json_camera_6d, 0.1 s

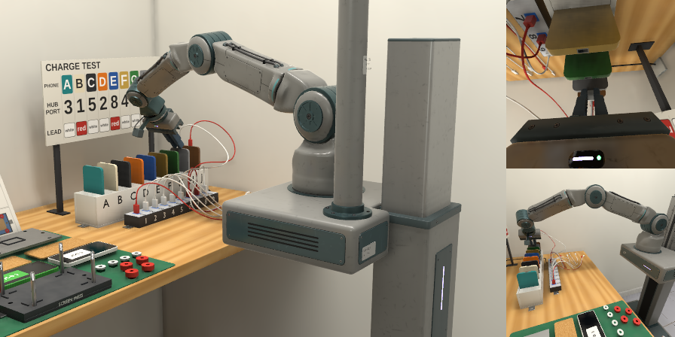R -232 -75 2043, 38 63 67, -82 -11 56, 11. Base. Camera 503, 0 -98 -20
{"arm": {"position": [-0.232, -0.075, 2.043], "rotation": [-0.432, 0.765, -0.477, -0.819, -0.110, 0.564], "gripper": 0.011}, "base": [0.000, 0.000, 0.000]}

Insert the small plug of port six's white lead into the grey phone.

{"arm": {"position": [-0.232, -0.075, 2.043], "rotation": [-0.436, 0.760, -0.482, -0.819, -0.113, 0.563], "gripper": 0.026}, "base": [0.000, 0.000, 0.000]}
